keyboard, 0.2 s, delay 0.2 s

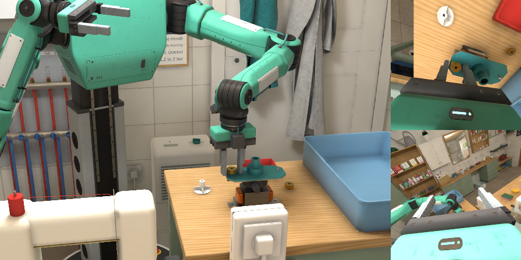R -187 229 1273, 96 7 -26, -27 17 -95, 110. L 96 625 1296, 0 100 0, 96 0 29, 35. Base. Camera 733, 0 37 93, 100 0 0

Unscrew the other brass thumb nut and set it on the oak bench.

L> q23 x35
